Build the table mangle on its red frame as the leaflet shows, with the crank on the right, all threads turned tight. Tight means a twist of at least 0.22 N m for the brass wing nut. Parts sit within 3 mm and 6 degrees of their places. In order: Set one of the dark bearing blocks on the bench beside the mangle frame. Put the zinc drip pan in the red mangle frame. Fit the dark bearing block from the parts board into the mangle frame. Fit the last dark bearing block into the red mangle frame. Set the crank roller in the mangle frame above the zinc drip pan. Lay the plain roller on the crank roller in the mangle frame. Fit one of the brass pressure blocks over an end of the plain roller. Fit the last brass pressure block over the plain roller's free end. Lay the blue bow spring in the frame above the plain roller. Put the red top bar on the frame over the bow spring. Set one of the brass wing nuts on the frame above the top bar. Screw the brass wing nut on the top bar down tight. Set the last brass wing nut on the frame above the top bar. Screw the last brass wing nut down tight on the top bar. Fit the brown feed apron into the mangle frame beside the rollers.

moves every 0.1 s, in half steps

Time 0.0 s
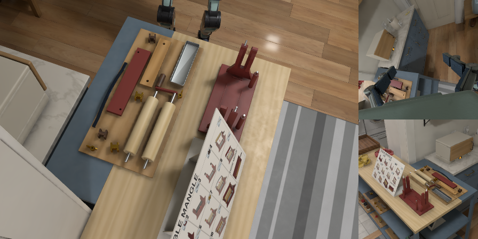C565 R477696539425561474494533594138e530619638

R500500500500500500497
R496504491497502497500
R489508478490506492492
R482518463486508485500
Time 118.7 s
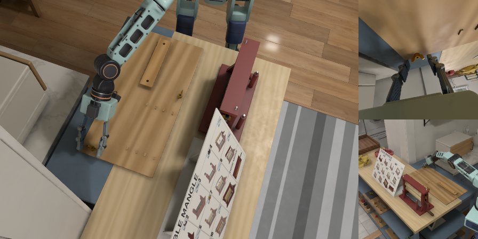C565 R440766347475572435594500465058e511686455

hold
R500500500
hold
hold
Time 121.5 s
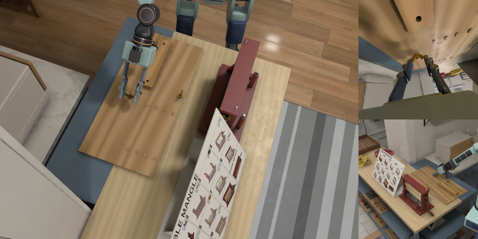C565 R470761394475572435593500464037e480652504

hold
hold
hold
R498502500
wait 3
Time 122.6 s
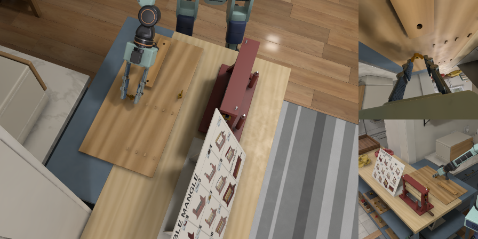C565 R471764395476572435594500465037e478655505

R505512503
R502510502
hold
hold
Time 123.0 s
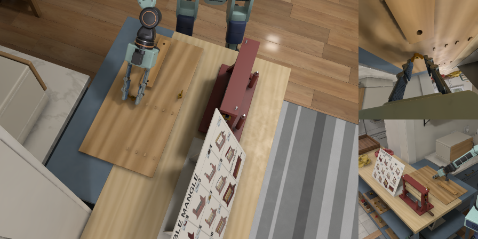C565 R472766395476572435594500465037e478657505

hold
R500500500500498500514
hold
hold
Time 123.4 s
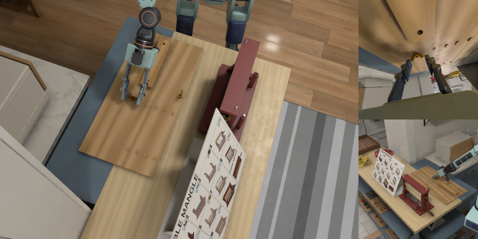C565 R472766395476572435594500466051e478656505

hold
hold
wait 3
R500484500
R500468500e511470504
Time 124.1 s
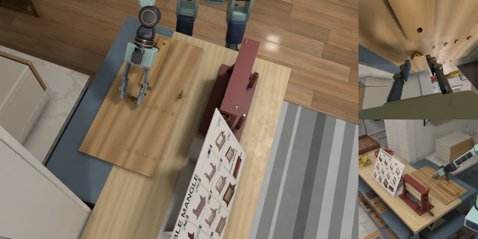C565 R472763395476572435594500466052e478655505

R502468502507492505500e528450488
R500480502517484511500e547434463
R502488500521478514500e565428443
R502494500521474514500e580430429
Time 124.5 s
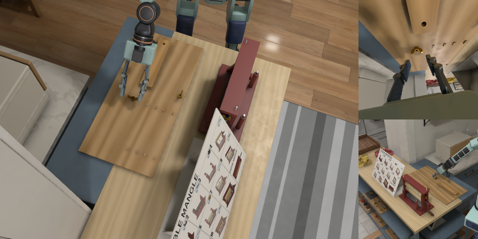C565 R472760396478577440597509477051e487642498

R500496500521474514500
R500496500523474513500
R500494500523474513500
R500490498521472514497
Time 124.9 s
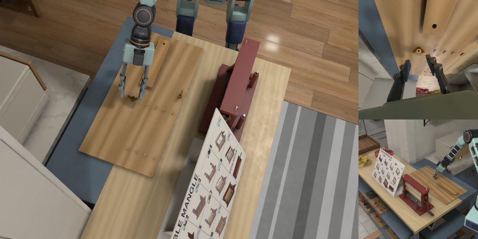C565 R472758395482585450598522503051e510631480

R498492500521472512500
R499494504523470511500
R499496504523470509500
R498498502523470509500
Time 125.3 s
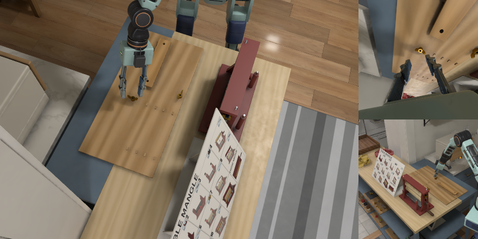C565 R472756396486591461592526529049e525631470

R498498502520470508500
R500496502520470506500
R498496502520468506500
R500496500520468506497
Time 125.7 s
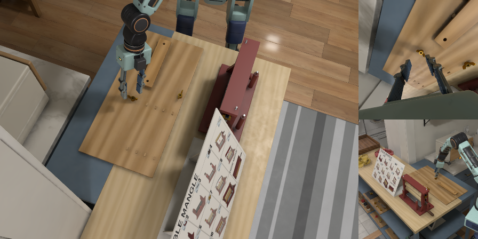C565 R472755396490595471582525551049e529635465

R500496498519468504500
R500498500519466502500
R498502500516466500500
R500506500516466500500
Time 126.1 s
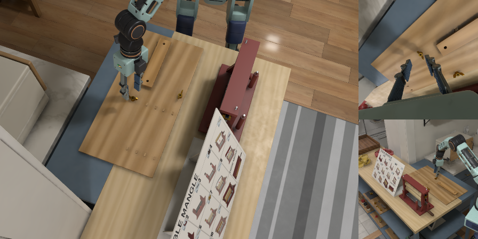C565 R472755396494599484563516576046e528640462

R502506500516468498500
R502508500516468498500e492534483
R498506500516468497500e490536484
R500506500514470497500
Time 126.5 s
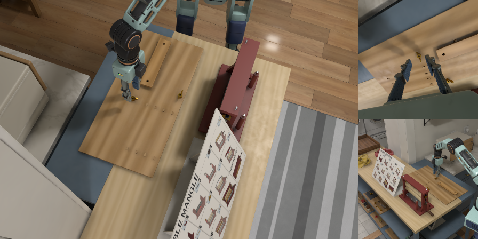C565 R472756396498600496543505590046e526647458

R500504502510476498500
R500504502507484496500
R500502500503492497500
hold
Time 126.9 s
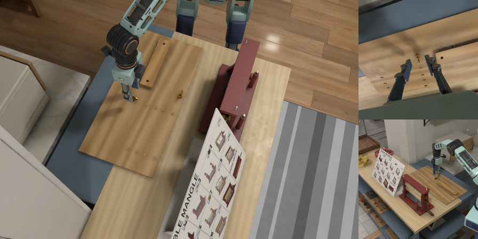C565 R472757396500600500533499594046e524651457

R500500500
hold
R500498498
R504490491500504500500
R512482481500508500500
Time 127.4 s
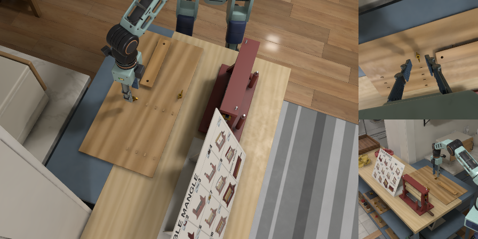C565 R472756395501600500534500594046e524651457

R523482458500514500500
R532490440500518500500
R535502435500520500500
R532510442500518500500
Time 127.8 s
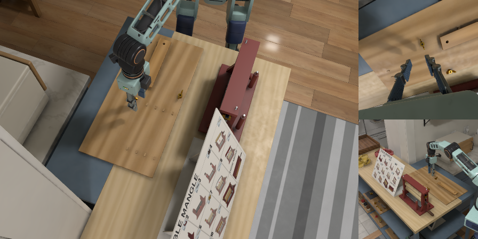C565 R477753386500600500544500590046e526658453

R523516458500514500500
R513520477500508500500
R504514491498504500500
hold
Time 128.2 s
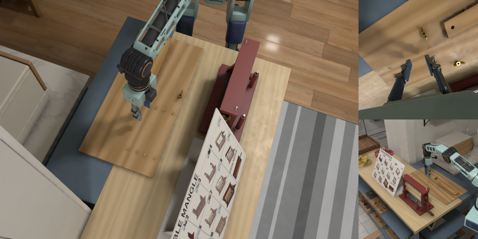C565 R482757378500600501552499585046e527666450

hold
hold
R493490508500496500500
R486480521500490500500
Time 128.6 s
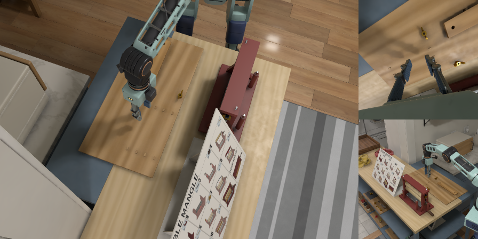C565 R481756379500600500551500586046e527664451

R475480543500484500500
R466488561500478500500
R463500564500478500500
R465510557500480500500
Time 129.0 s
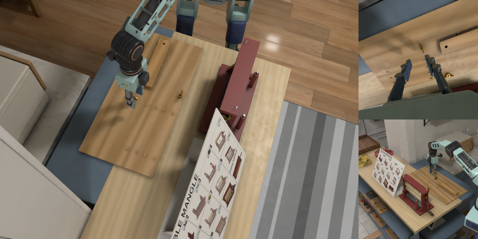C565 R476754388500600500540500592046e525653456

R480516537500486500500
R488516521502490500500
R496510509
hold
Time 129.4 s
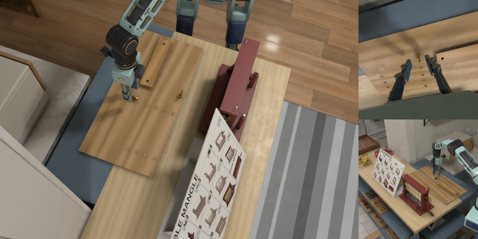C565 R471757396500600500530500595046e522651458

hold
hold
R500516500500500500488e505510493
R500532500
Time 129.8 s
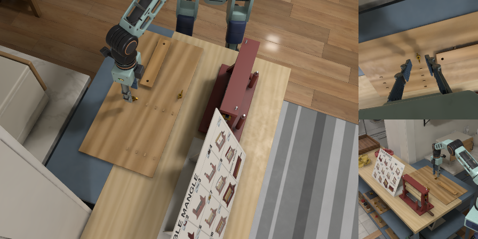C565 R471757396500600500530500595045e523652457

R502538500
R500534500
R500528500
R500520500
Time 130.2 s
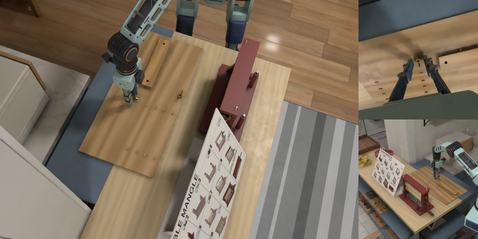C565 R471766396500600501530499595033e522656456

R500510500
hold
hold
R500498500500500500473
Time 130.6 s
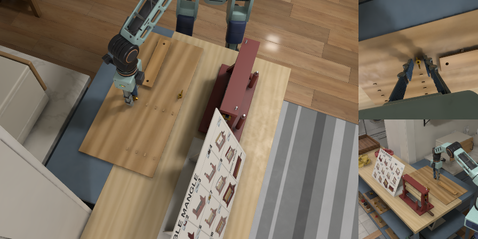C565 R471767396500600500530500595034e522657455

hold
R500500500
hold
hold
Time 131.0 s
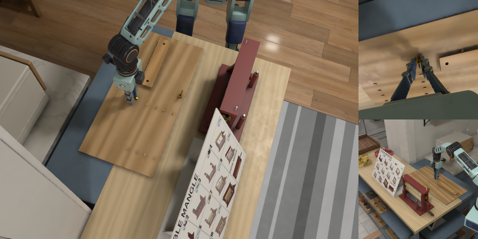C565 R471767396500600500530500595015e522657455

hold
hold
hold
R500486500
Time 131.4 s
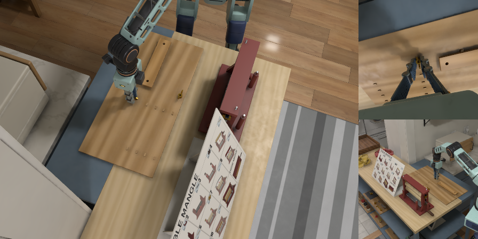C565 R471767396500600500530500595015e522657455

R504468499
R517448504498494500500
R538438512498486502500
R562436519495476505500
